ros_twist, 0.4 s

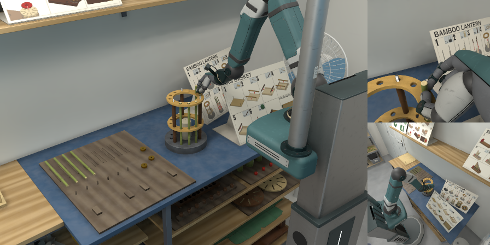R 572 90 1084, 39 54 -75, 82 -57 1, 0, tips 19 36 107, 20 55 108, 6 45 63. Base. Camera -671 948 1764, 74 -47 -48, -54 -84 -2

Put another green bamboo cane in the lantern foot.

twist: {linear: {x: 0.000, y: 0.001, z: -0.017}, angular: {x: 0.00, y: 0.00, z: 0.00}}
gripper: {position: 0.000}
thumb: {thumb_x: 0.000, thumb_y: 0.000, thumb_z: 0.000}
index: {index_x: 0.000, index_y: 0.000, index_z: 0.000}
middle: {middle_x: 0.000, middle_y: 0.000, middle_z: 0.000}
cmd_vel: {linear: {x: 0.000, y: 0.000}, angular: {z: 0.000}}
